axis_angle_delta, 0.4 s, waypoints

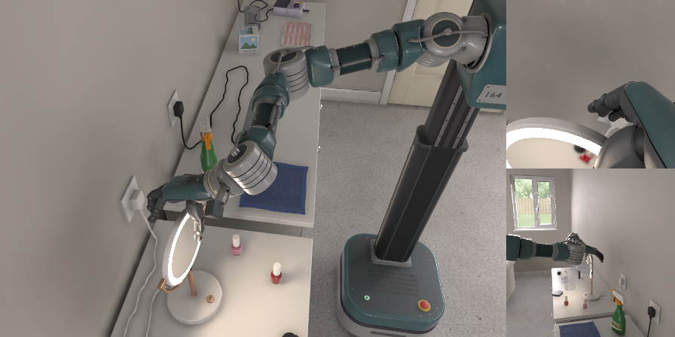R 486 -677 280, 16 -24 -96, -21 -96 20, 87, tips 15 -5 124, 21 95 127, 4 98 125, -12 99 122, -28 101 104. Camera 939 -454 932, -69 -10 -71, -15 99 0

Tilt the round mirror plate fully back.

position: 0.8 -1.1 -4.6; rotation: 0.91 -0.32 0.26 2.5; gripper: 8.7; thumb: 0.0 0.1 0.0; index: 0.0 0.4 -0.2; middle: 0.0 -0.1 0.0; ring: 0.0 0.0 0.0; little: 0.0 -0.2 0.1
